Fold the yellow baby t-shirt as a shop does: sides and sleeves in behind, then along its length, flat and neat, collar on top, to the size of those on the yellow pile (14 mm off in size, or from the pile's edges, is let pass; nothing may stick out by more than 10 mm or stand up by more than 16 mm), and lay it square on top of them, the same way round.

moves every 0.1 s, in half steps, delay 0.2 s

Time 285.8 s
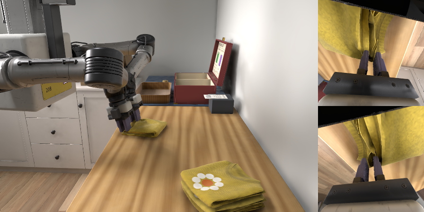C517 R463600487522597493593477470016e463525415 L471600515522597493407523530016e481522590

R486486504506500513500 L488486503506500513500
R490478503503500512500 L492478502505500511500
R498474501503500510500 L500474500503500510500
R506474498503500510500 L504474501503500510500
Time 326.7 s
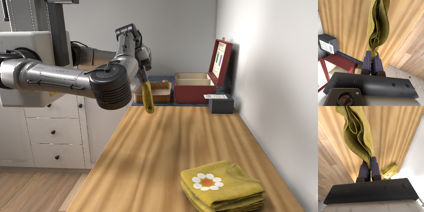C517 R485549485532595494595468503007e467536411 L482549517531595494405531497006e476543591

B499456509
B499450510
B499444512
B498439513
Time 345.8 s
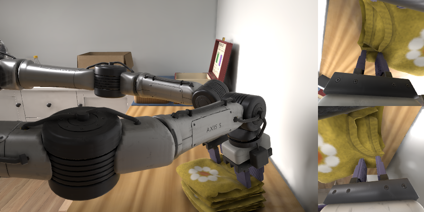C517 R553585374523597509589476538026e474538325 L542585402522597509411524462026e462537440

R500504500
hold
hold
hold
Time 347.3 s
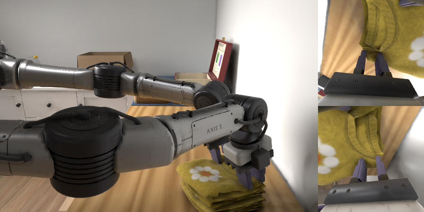C517 R554586375523597510589475538026e474538327 L544586403523597510411525462026e462538438

hold
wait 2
L504502502502500498500
R502502502500500498500 L506502504
R504502502 L506502504
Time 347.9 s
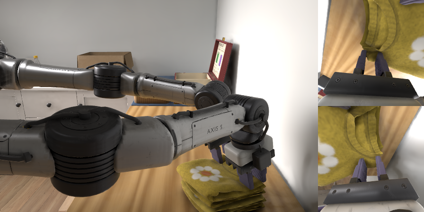C517 R555586375523597510589474538026e474538328 L544586403523597510411525462026e462538438

R504502502500500498500 L506502504500500498500
R504502502 L506502504502500496500
R504500502502500496500 L506502504
R504494502 L504496502
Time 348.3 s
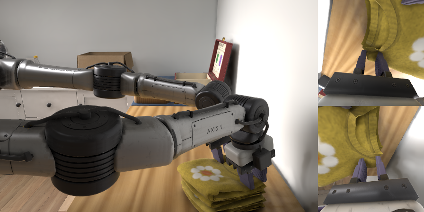C517 R555586375524597510589474538026e474538328 L545586404524597510411526462026e462538437

R502486500500500500500 L502486502500500500500
R498472500498500504500 L498474500498500502500
R494462500496500508500 L494462498498500508500
R484460494494500514500 L480458489496500514500
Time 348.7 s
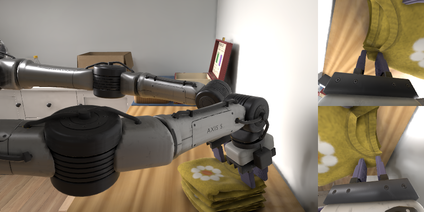C517 R555584375525596510588473538026e474537328 L546584404525596510411527462026e462536438

R470464487491500518500 L467460481491500518500
R455474481491500522500 L451472477489500522500
R445484478491500522500 L443482470491500522500
R445492476493500518500 L445492470493500518500e499500522
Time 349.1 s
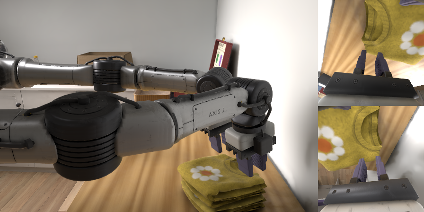C517 R551576373515599506591484539026e474533327 L541576402515599506409516461026e462533439

R453498479494500512500 L455498477496500512500e501498520
R472502489 L472502487498500508500
R490502498
hold
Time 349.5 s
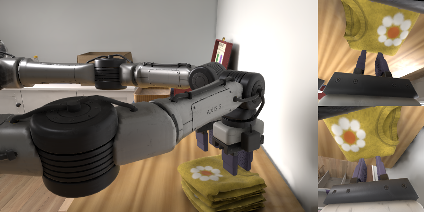C517 R541574369504600501592496540026e475533318 L530574396504600502408504461026e462533443

hold
R488504496500500504494 L488502492498500504494
R476506491498500508488 L476506485496500506488
R464510487e497500462 L465510481
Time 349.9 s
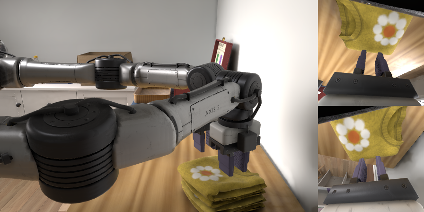C517 R540574369504600501592496540026e474533318 L530574396503600501408503461026e462533443

R456512487e497506452 L457514479
R456518487e495514452 L457520479
R464522491 L467526481
R476532495 L478532489
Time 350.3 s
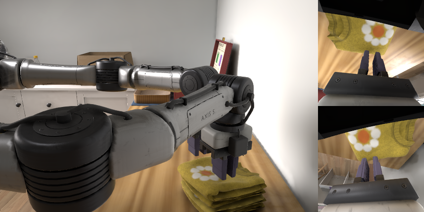C517 R532576367500600500592500540014e474535309 L522576392501600500408500461014e461536448

R488534498 L488530496
R496534498 L496528500
R500526500 L500526500
R500520500 L500522500
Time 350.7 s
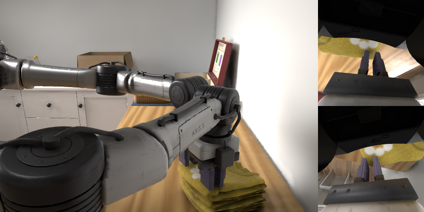C517 R528583366500600500592500540014e473539305 L518583390500600500408500461014e461540449

R500518500 L500518498
R500514500 L500514500
R500510500 L500510500
hold
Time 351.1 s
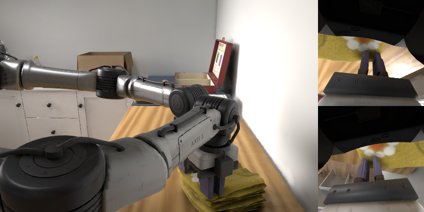C517 R528587366500600500592500540014e473541305 L518587390500600500408500461014e461542448

hold
hold
R498502498 L498500500
R498494498 L498494500
R498484500 L498484500
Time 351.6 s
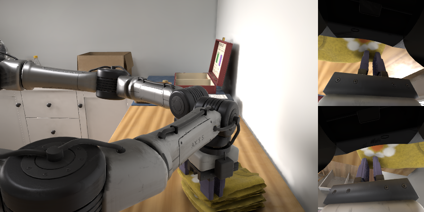C517 R528587366500600500592500540014e473541305 L518587390500600500408500461014e461542448

R498474500 L498474500
R496462494 L494462502
R490454488 L488454502e502474512
R478452483 L476452499e501468518
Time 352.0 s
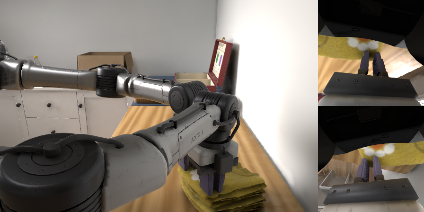C517 R528582365500600500592500540014e473539305 L517582390500600500408500461014e461540449

R471454477 L464454497e499476522
R463460473 L456458495
R461466473 L454466493
R467478479 L462478493
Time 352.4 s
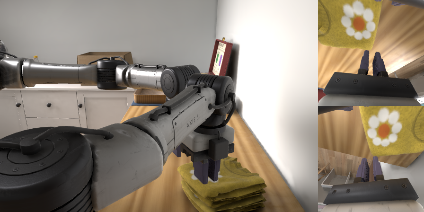C517 R522572361501600500592499540014e471535297 L511572389501600500408501461014e461535454

R474486485e495488478 L474488495
R486494492 L486494498
hold
hold
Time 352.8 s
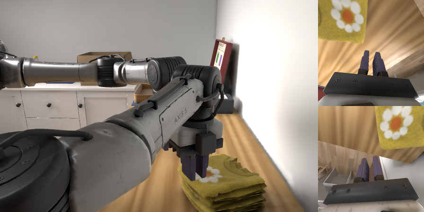C517 R517569357501600500592499540014e469532291 L504569388501600500408500461014e460534456

hold
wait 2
R502500502
hold
hold
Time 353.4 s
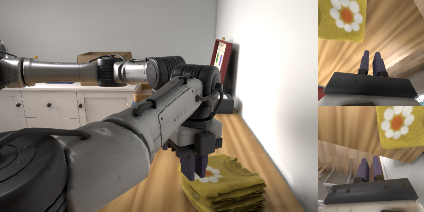C517 R517569357500600500592500540014e469533291 L504569388500600500408500461014e460534456

hold
R498500494500500500503 L502502496
R494498486500500500510 L508504494
R489494472 L518506491
R485490460500500500521 L524510487
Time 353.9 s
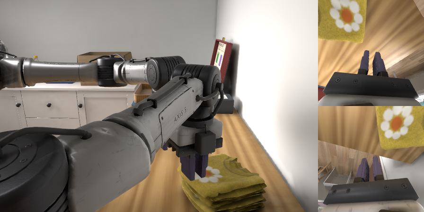C517 R517569357500600500592500540014e469533290 L505569388500600500408500461014e460534455

R479486449 L531514483
R476484445500500500521 L537518479
R472482445 L539520475
R470480447500500502515 L539522473
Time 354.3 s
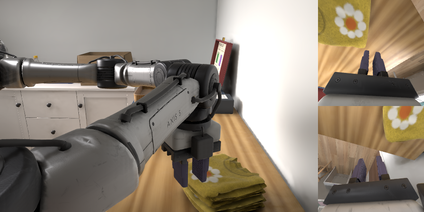C517 R513567348501600500592499540038e465532280 L510571385500600500408500461014e461535448

R467478449 L539524473
R465478453500500500512 L537526475
R465480459 L529528481
R469482467500500500504 L518528489
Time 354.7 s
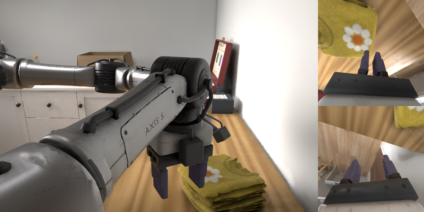C517 R506562337500600500592500540062e459531270 L519576380500600500408500461014e462536437

R477488479 L510522494
R486492490 L504516498
R492496496 L502516500
R498500498 L500520500
